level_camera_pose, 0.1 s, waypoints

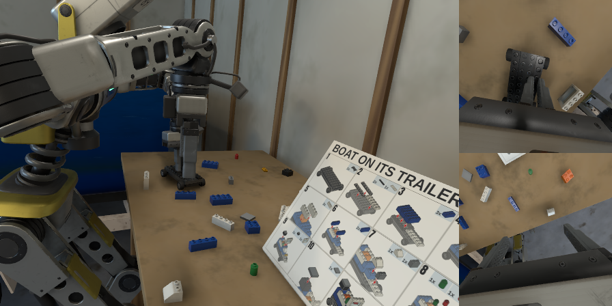R -62 179 565, 0 100 0, 18 0 -98, 110. L -133 354 1026, 6 99 -8, -81 0 -58, 9. Base. Camera 419, 2 27 96, 100 -9 0
R484545391500600500518500402110 L467588507506599492419500442009 B500500500

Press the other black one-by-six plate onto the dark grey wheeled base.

R484545391501600500519500402110 L467590507506599491418500442000
